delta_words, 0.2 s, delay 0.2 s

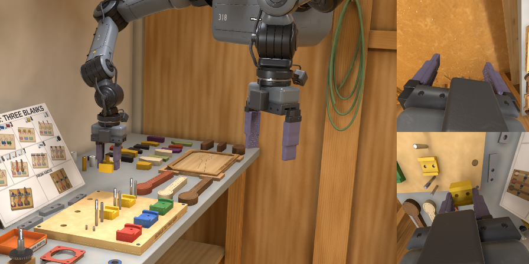R -250 473 1646, -1 100 0, -98 -1 19, 40. L 148 262 1074, 0 100 0, -59 0 81, 94. Base. Camera 1456, 1 22 98, 100 -4 0

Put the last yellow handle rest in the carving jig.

R left 2 up 12 near 104 cw 3 close 10 L right 0 tipaway 0 B500500500
